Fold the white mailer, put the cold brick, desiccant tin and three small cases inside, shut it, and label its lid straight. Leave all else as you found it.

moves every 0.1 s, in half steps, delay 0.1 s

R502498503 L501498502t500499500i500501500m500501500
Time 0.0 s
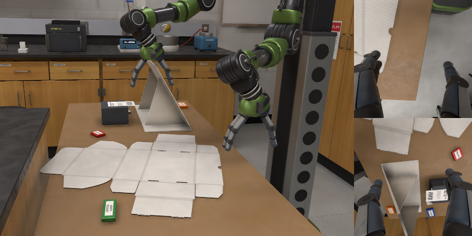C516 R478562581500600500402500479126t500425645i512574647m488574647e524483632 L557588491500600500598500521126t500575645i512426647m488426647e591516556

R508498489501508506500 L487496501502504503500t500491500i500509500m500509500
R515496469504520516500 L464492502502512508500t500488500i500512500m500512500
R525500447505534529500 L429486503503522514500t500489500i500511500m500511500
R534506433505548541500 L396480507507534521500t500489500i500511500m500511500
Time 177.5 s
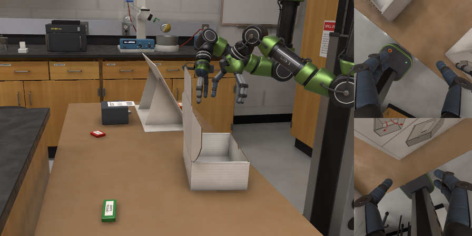C516 R526580604500600500521500598087t500447645i512551647m488551646e612551625 L547569565488598487425499567100t500559646i512442646m488442647e636551520

B489431519
B488430519
B488429519
B488429519
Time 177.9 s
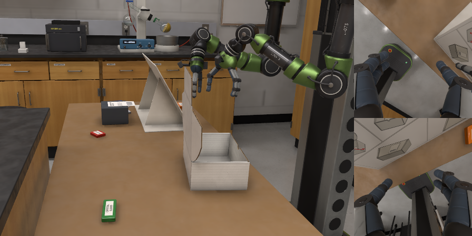C516 R522580628500600500515500599087t500447645i512551647m488551646e606551654 L545569590489598487422500562100t500559646i512442646m488442647e636551550

B489429519
B489429519
B489430519
B489432518
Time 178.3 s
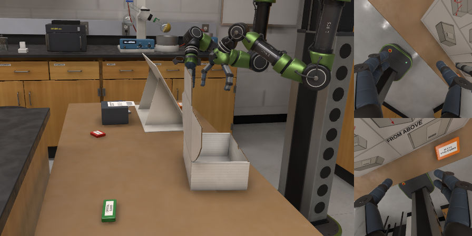C516 R516580652500600500510500600087t500447645i512551647m488551646e599551683 L541569616490598486418500557100t500559646i512442646m488442647e634551581

B489434518
B489436517
B490438517
B490440516
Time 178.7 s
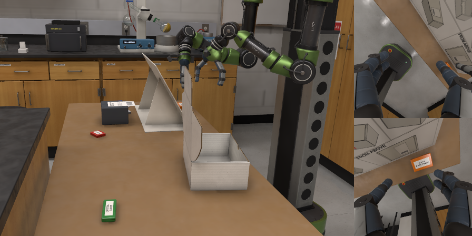C516 R509580674500600499504501600087t500447645i512551647m488551646e590551710 L537569639490598485415500553100t500559646i512442646m488442647e631551610

B490443515
B491447514
B492450514
B492454513
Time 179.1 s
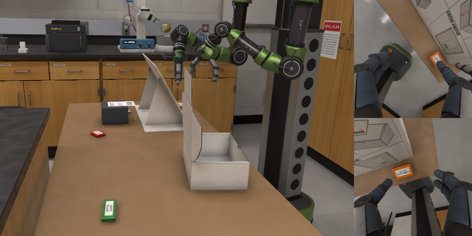C516 R502580693500600499500501600087t500447645i512551647m488551646e582551732 L531569659491598485413500549100t500559646i512442646m488442647e627551635

B493458511
B493462510
B494466509
B495471508
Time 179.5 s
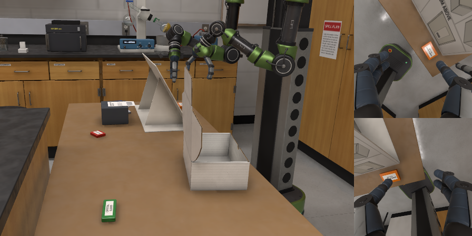C516 R497580706500600499496501600087t500447645i512551647m488551646e575551749 L527569673492598485411500546100t500559646i512442646m488442647e624551653

B496476506
B496480505
B497485504
B499491503
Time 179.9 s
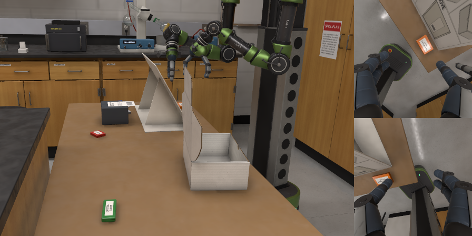C516 R494580713500600499494501600087t500447645i512551647m488551646e570551759 L525569681492598484410500544100t500559646i512442646m488442647e621551664

B500496501
B500496502
B501492504
B502486508
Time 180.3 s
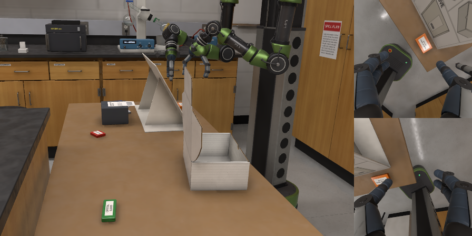C516 R493579714500600500494500600087t500447645i512551647m488551646e569551761 L524569682492598485410499544100t500559646i512442646m488442647e620551667

B502479511
B503472515
B505465518
B506460521
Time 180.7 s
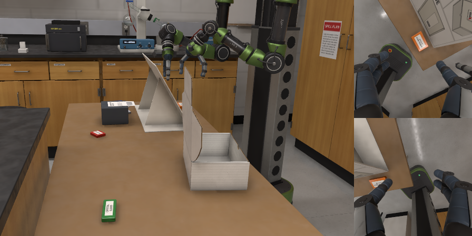C516 R487579718500600500490500599087t500447645i512551647m488551646e562551767 L520569687492598484408499540100t500559646i512442646m488442647e617551674

B506455524
B507450527
B508445530
B508441532
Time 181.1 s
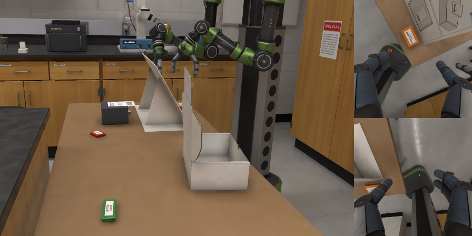C516 R475579724500600500482500598087t500447645i512551647m488551646e547551778 L509569696494598484406499533100t500559646i512442646m488442647e608551690

B509438533
B510436534
B510434536
B510432537
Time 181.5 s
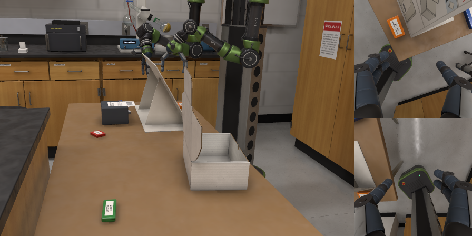C516 R458579732500600499472500596087t500447645i512551647m488551646e524551792 L495569707495598483403499523100t500559646i512442646m488442647e594551710

B510432537
B510432536
B509433535
B509435535
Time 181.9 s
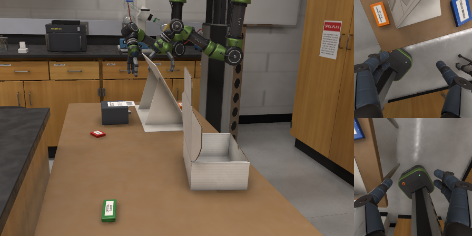C516 R438580737500600500462500592087t500447645i512551647m488551646e498551805 L478569717497598483401500512100t500559646i512442646m488442647e576551731

B509437534
B509440532
B508444530
B508448528
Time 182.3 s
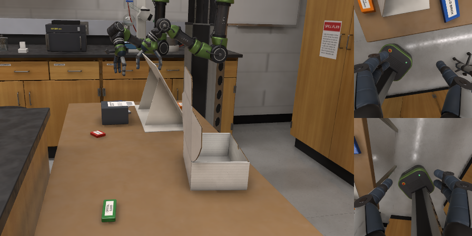C516 R420580741500600499452501588087t500447645i512551647m488551646e472551814 L461569725499598482400500502100t500559646i512442646m488442647e558551749

B507453526
B506458523
B505463520
B504469516
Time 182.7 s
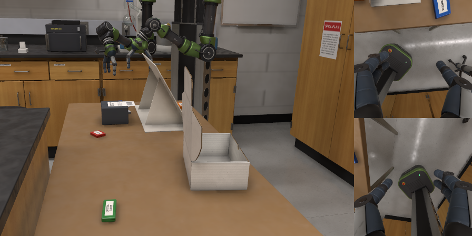C516 R407580742500600499446501584087t500447645i512551647m488551646e452551819 L449569729501598482400500494100t500559646i512442646m488442647e543551761

B503476513
B502483509
B501490505
B501496503
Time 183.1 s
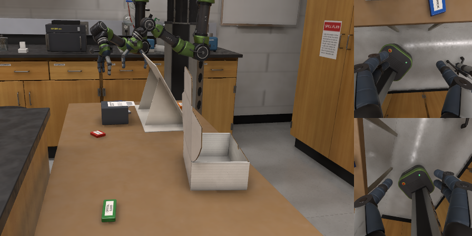C516 R400580742500600499443501582087t500447645i512551647m488551646e441551821 L443569731501598482400500491100t500559646i512442646m488442647e534551767

B506494510
B516485524
B527476539
B537469551
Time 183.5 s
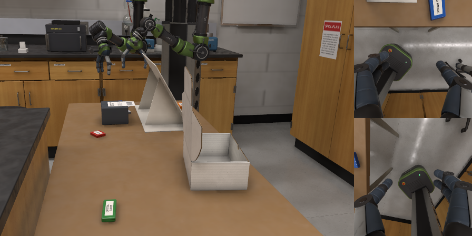C516 R400579736499600499439500579087t500447645i512551647m488551646e436551818 L443569727501598482401499486100t500559646i512442646m488442647e531551767

B543464560
R495504496502500499500 B545462564
B544463563
B540466558
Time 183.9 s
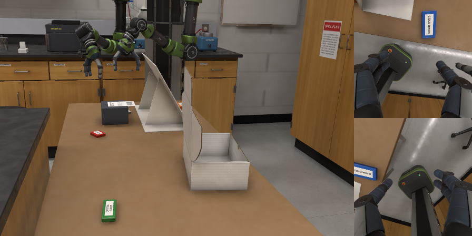C516 R391580708501600500425501567087t500447645i512551647m488551646e415551798 L435569707506598483405500468100t500559646i512442646m488442647e517551764

B533471549
B524479536
B514488520
hold
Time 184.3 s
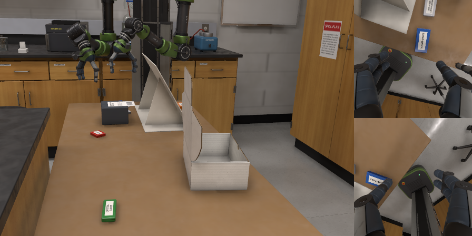C516 R389580688501600500417500556087t500447645i512551647m488551646e400551778 L433569693508598484410500456100t500559646i512442646m488442647e506551761

hold
hold
hold
hold
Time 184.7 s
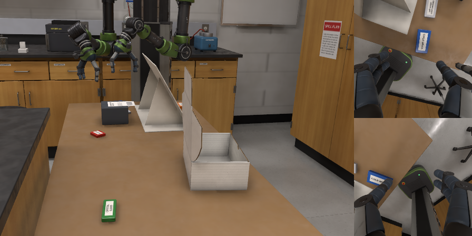C516 R391579688500600500417500556087t500447645i512551647m488551646e399551776 L435569694507598484411499455100t500559646i512442646m488442647e506551760

hold
hold
hold
hold
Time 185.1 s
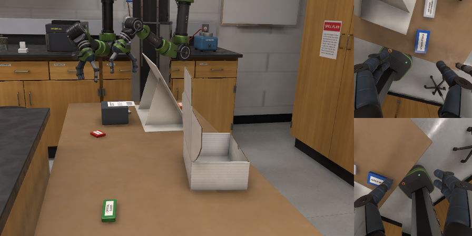C516 R390580688500600500417500556087t500447645i512551647m488551646e399551776 L434569693508598484411500455100t500559646i512442646m488442647e505551760

hold
R501498502
hold
hold
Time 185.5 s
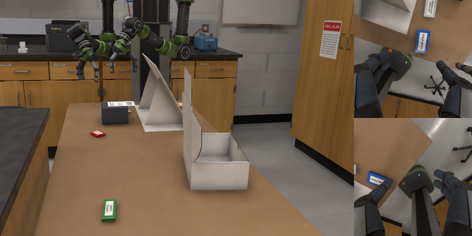C516 R390580688500600500417500556087t500447645i512551647m488551646e399551776 L434569693507598484411500455100t500559646i512442646m488442647e505551760

L498514492
L492532482500502500500
R501500502 L487556464
L483576452500504500500
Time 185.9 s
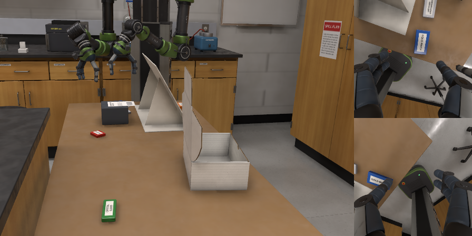C516 R390579688500600500417500556087t500447645i512551647m488551646e399551776 L433572691508598484410500456100t500559646i512442646m488442647e505551760

L483590445
L488594445
L494582456
L498562467
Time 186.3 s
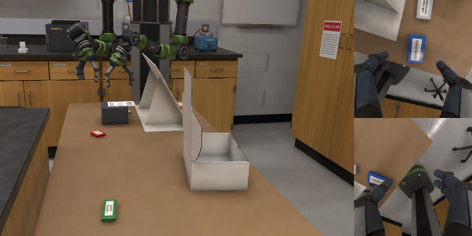C516 R390580688500600500417500556087t500447645i512551647m488551646e399551776 L430587682508599485410500457100t500559646i512442646m488442647e503551757

L499536482
hold
hold
hold
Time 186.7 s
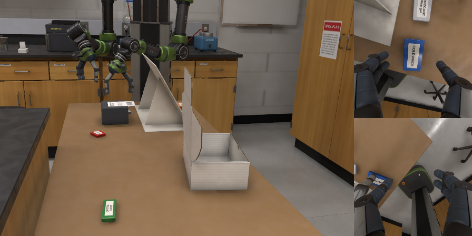C516 R390580688500600500417500556087t500447645i512551647m488551646e399551776 L430593679507598484410500457100t500559646i512442646m488442647e502551756

L501500502
hold
L501512502t500496500i500506500m500505500
L501532502
L501550502t500496500i500506500m500505500
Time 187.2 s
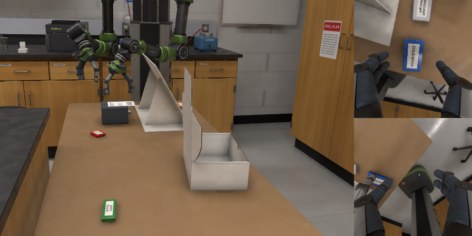C516 R390580688500600500417500556087t500447645i512551647m488551646e399551776 L430594679507598484410500457096t500557646i512445646m488444647e502551756

L500560500t500496500i500506500m500505500
L500560500t500495500i500506500m500505500
L501556502i500506500m500505500
L503542501t500495500i500506500m500505500
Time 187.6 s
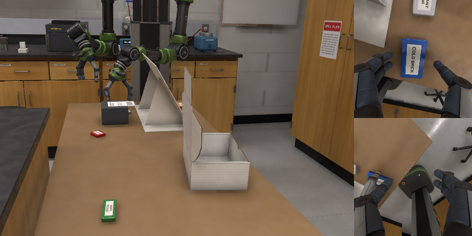C516 R390580688500600500417500556087t500447645i512551647m488551646e399551776 L430604679508599484410500457084t500552646i512452646m488450647e502551756

Lt500495500i500506500m500505500
L501510502t500495500i500505500m500505500
Lt500495500i500505500m500505500
Lt500495500i500505500m500505500
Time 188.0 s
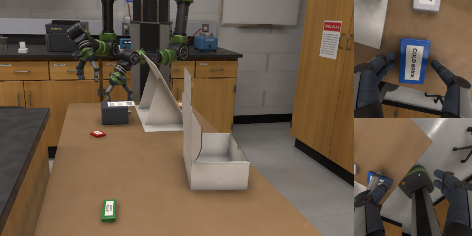C516 R390580688500600500417500556087t500447645i512551647m488551646e399551776 L430608679508598484410500457074t500547646i512458646m488454646e502551756

Lt500495500i500505500m500505500
Lt500495500i500505500m500505500
Lt500495500i500505500m500506500
Lt500495500i500505501
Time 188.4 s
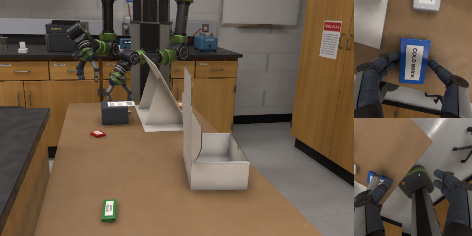C516 R390580688500600500417500556087t500447645i512551647m488551646e399551776 L430608679508598485410500457065t500541646i512463646m488455646e502551756

Lt500495500i500505500m500501501
Lt500495500i500500501
Lt500495499i500504499m500505500
Lt500490498i500509498m500510500
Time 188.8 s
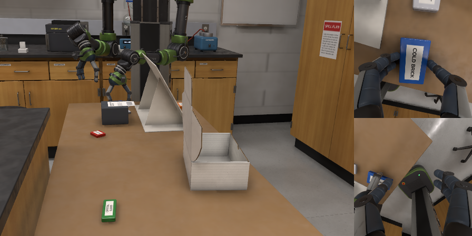C516 R390580688500600500417500556087t500447645i512551647m488551646e399551776 L430608679508598485410500457060t500537646i512465647m488456646e502551756

Lt500485497i500515497m500515499
Lm500513499
Lt500485497i500519496m500510499
Lt500485497
Lm500507500
L501494502
L501480502
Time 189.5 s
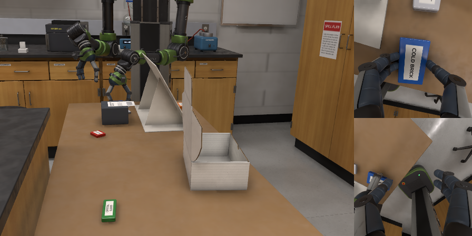C516 R390580688500600500417500556087t500447645i512551647m488551646e399551776 L430608679508598485410500457053t500534645i512465647m488464646e502551756

L501462502
L501442502
L501438502
L501444502
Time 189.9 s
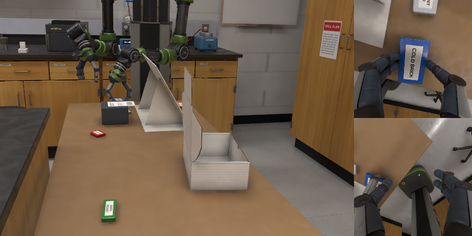C516 R390580688500600500417500556087t500447645i512551647m488551646e399551776 L430603679507598484410500457053t500534645i512465647m488464646e503551757

L501460502
hold
hold
hold
